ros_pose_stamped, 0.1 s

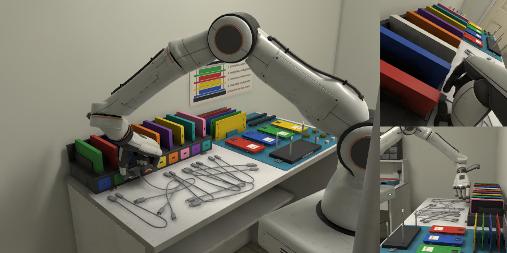R 671 258 23, 17 6 -98, 17 -98 -3, 12, tips 22 43 155, 24 91 156, 9 63 93, -14 61 82, -32 59 75. Base. Camera -317 684 572, 79 -51 -34, -55 -84 -2
pose: {position: {x: 0.6713, y: 0.2585, z: 0.0232}, orientation: {x: -0.992, y: -0.084, z: -0.089, w: 0.021}}
gripper: {position: 0.0122}
thumb: {thumb_x: 0.0224, thumb_y: 0.0434, thumb_z: 0.1546}
index: {index_x: 0.0245, index_y: 0.0910, index_z: 0.1565}
middle: {middle_x: 0.0092, middle_y: 0.0627, middle_z: 0.0925}
ring: {ring_x: -0.0144, ring_y: 0.0605, ring_z: 0.0821}
little: {little_x: -0.0317, little_y: 0.0586, little_z: 0.0747}
base: {forward: 0.0000, left: 0.0000, turn_left: 0.000}

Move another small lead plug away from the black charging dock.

pose: {position: {x: 0.6596, y: 0.2568, z: 0.0380}, orientation: {x: -0.993, y: -0.085, z: -0.087, w: 0.017}}
gripper: {position: 0.0283}
thumb: {thumb_x: 0.0234, thumb_y: 0.0314, thumb_z: 0.1546}
index: {index_x: 0.0235, index_y: 0.1020, index_z: 0.1565}
middle: {middle_x: 0.0092, middle_y: 0.0617, middle_z: 0.1025}
ring: {ring_x: -0.0144, ring_y: 0.0600, ring_z: 0.0862}
little: {little_x: -0.0297, little_y: 0.0556, little_z: 0.0816}
base: {forward: 0.0003, left: 0.0000, turn_left: 0.000}
